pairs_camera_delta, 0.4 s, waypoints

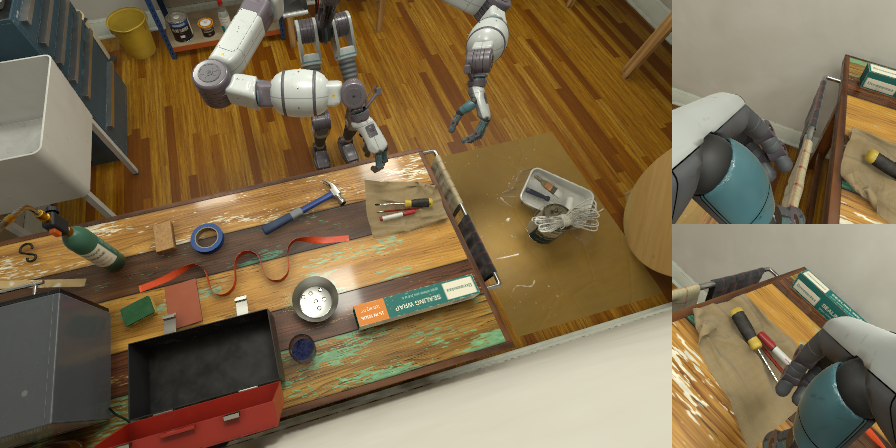R 131 -233 1298, -1 45 89, 51 77 -38, 40, tips 21 28 154, 30 88 155, 6 88 154. L 461 -337 1346, -52 68 52, -71 -68 18, 40, tips 21 -28 153, 30 -88 154, 6 -88 155. Base. Camera 1192, 0 -44 -90

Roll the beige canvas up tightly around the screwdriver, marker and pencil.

R: position x=+0 y=+0 z=+0 thumb thumb_x=+0 thumb_y=+0 thumb_z=+0 index index_x=+0 index_y=+0 index_z=+0 middle middle_x=+0 middle_y=+0 middle_z=+0 | L: position x=-59 y=+66 z=-17 rotation rx=+2.1 ry=+26.7 rz=+6.6 grip=-1 thumb thumb_x=+0 thumb_y=+0 thumb_z=+0 index index_x=+0 index_y=+0 index_z=+0 middle middle_x=+0 middle_y=+0 middle_z=+0
